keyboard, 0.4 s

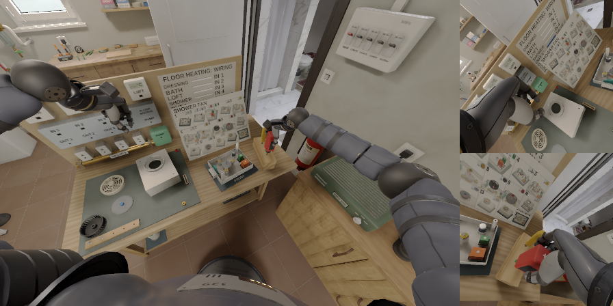R 201 524 532, 0 100 0, -18 0 98, 61, tips 15 9 124, 21 85 126, 4 85 125, -12 86 122, -28 88 109. L -338 331 393, 0 100 0, 0 0 -100, 6, tips 15 -32 124, 16 -62 126, 7 -44 74, -10 -40 66, -22 -39 59. Base. Head 8 50. Camera 718, 0 77 64, 100 0 0

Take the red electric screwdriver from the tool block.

R> f5 s1 x1 thumb 0 2 0 index 0 -1 0 middle 0 -2 0 ring 0 -2 0 little 0 -3 0
